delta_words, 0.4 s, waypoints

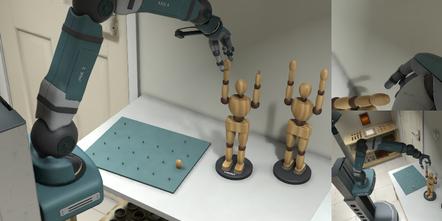R 188 787 1510, 29 95 -14, 43 0 90, 36, tips 15 12 124, 15 82 125, 6 44 72. Camera 1194, 0 54 84, 100 0 0

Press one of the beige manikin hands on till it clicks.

R left 4 down 7 near 8 tipaway 1 cw 4 tipleft 3 open 2t500498500i500500500m500501502
